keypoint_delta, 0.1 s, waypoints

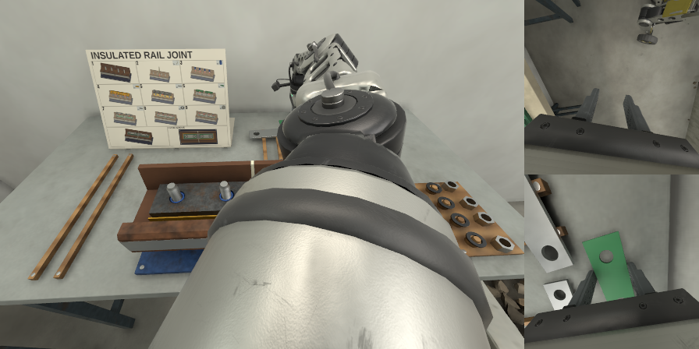R 131 439 697, 0 100 0, -5 0 100, 56. L -395 220 -404, 1 100 0, 94 -1 -34, 44. Base. Head -70 47. Camera 452, 0 73 68, 100 0 0

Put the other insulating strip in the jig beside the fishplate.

R500482499500500509500500491 L499500499502500502502500502 B500500500 E501500
